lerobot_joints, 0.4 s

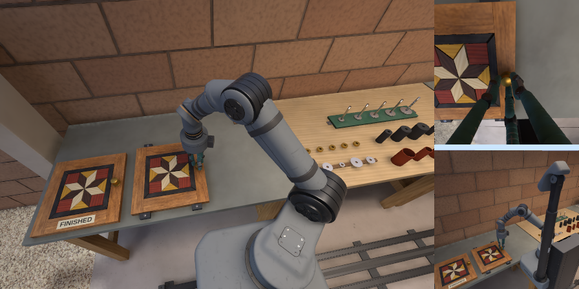R joints 48 -90 46 91 -13 51 167, 475 158 54, -1 0 -100, 66 -75 -1, 26. Torso joints 783. Base. Head -10 52. Camera 15 156 770, 61 -11 -79, -17 -99 0
{"j1.pos": 48.1, "j2.pos": -89.5, "j3.pos": 45.8, "j4.pos": 90.9, "j5.pos": -13.0, "j6.pos": 50.9, "j7.pos": 166.7, "grip.pos": 21, "t1.pos": 782.5, "forward.pos": 0.0, "left.pos": 0.0, "turn_left.pos": 0.0, "pan.pos": -9.9, "tilt.pos": 52.0}

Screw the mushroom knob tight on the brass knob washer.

{"j1.pos": 47.5, "j2.pos": -88.9, "j3.pos": 45.6, "j4.pos": 91.4, "j5.pos": -12.9, "j6.pos": 50.6, "j7.pos": 158.7, "grip.pos": 32, "t1.pos": 782.6, "forward.pos": 0.0, "left.pos": -0.1, "turn_left.pos": 0.0, "pan.pos": -10.0, "tilt.pos": 51.9}
